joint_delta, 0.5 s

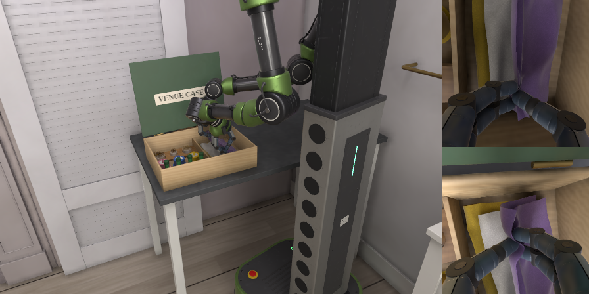R joints -47 16 68 5 -57 145, 450 128 75, 13 -29 -95, -25 -93 25, 0, tips 0 -5 142, 12 5 144, -12 6 144. L joints 14 -22 104 49 -101 61, 299 160 78, 7 -23 -97, -23 -95 20, 0, tips 0 5 142, 12 -6 144, -12 -6 144. Torso joints 788. Base. Camera -675 858 715, 73 -51 -46, -59 -81 -4

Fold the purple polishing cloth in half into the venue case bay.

R477570380450504546500t500522486i500482490m500482491 L543521452497476451500t500480487i500517492m500517492 B500500500
